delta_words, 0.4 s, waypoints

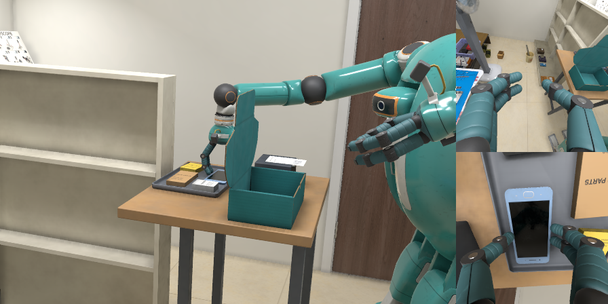R 2 421 1528, 0 100 -1, -95 0 30, 58, tips 0 -38 145, 12 37 146, -12 37 146. L 213 156 750, -79 50 36, 34 -15 93, 32, tips 0 25 146, 12 -24 147, -12 -24 147. Base. Camera 447, 1 23 97, 100 -5 0

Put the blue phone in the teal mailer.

R right 0 tipaway 0 close 10t500504500i500495500m500495500 L right 0 open 1t500500500i500500500m500500500 B500500500
